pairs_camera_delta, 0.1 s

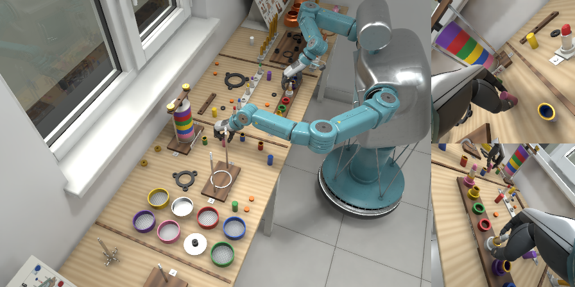R 351 -268 1656, 6 64 76, -98 17 -7, 25, tips 14 19 124, 15 75 126, 6 43 73. L 37 -19 1502, 5 64 77, 94 23 -26, 9, tips 15 -29 125, 15 -63 126, 7 -43 74. Base. Camera 1177, -5 -64 -76

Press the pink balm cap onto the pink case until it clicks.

R: position x=+0 y=-1 z=-1 grip=+1 thumb thumb_x=+0 thumb_y=+0 thumb_z=+0 index index_x=+0 index_y=+0 index_z=+0 middle middle_x=+0 middle_y=+0 middle_z=+2 | L: position x=+0 y=-1 z=-1 grip=-9 thumb thumb_x=+1 thumb_y=-14 thumb_z=-4 index index_x=+2 index_y=+13 index_z=-5 middle middle_x=+0 middle_y=+0 middle_z=-3 | base forward=+0 left=+0 turn_left=+0.0
